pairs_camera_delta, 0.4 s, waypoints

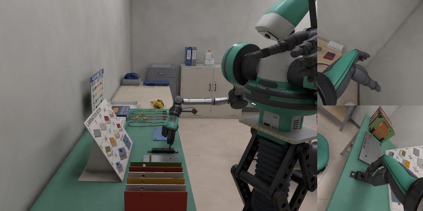R 64 192 1434, -17 96 24, -22 20 -95, 1, tips 15 38 124, 24 52 126, 6 56 125, -10 40 63, -21 40 58. L 205 -88 478, -93 33 -16, -23 -18 96, 96, tips 15 12 123, 21 -106 124, 4 -106 125, -13 -107 122, -28 -104 102. Base. Camera 623, 2 -96 -26

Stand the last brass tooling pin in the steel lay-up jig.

R: position x=-1 y=-6 z=-57 rotation rx=-0.3 ry=-0.1 rz=-0.3 grip=-1 thumb thumb_x=+1 thumb_y=+5 thumb_z=-1 index index_x=-1 index_y=-4 index_z=-1 middle middle_x=+0 middle_y=-3 middle_z=-1 ring ring_x=+0 ring_y=+0 ring_z=-3 little little_x=+0 little_y=+0 little_z=-3 | L: position x=+0 y=+0 z=+0 rotation rx=+0.0 ry=-0.1 rz=+0.0 | base forward=+0 left=+0 turn_left=+0.0
